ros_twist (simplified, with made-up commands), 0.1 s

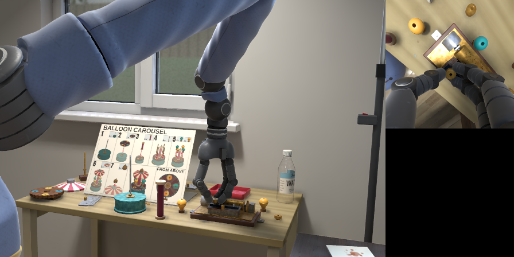R 758 -317 69, 1 1 -100, 75 -66 0, 10, tips 0 -19 177, 15 14 178, -15 13 178. Camera -418 -803 446, 89 43 -14, 43 -90 2

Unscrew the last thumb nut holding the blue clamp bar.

twist: {linear: {x: 0.001, y: 0.000, z: 0.020}, angular: {x: 0.02, y: 0.01, z: -0.08}}
gripper: {position: 0.013}
thumb: {thumb_x: 0.000, thumb_y: -0.013, thumb_z: 0.000}
index: {index_x: 0.000, index_y: 0.014, index_z: 0.002}
middle: {middle_x: 0.000, middle_y: 0.013, middle_z: 0.009}
